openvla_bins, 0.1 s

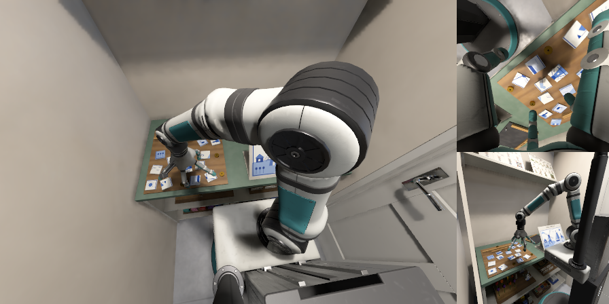R -177 80 681, 0 56 83, -8 -83 56, 129, tips 0 -73 146, 113 -37 129, 43 59 147, -43 59 147, -113 -37 129. Base. Head -8 56. Camera 778, 0 -56 -83

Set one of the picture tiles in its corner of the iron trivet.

130 128 138 126 128 127 192 128 129 128 128 128 128 128 127 128 128 127 128 128 128 128 128 128 128 128 128
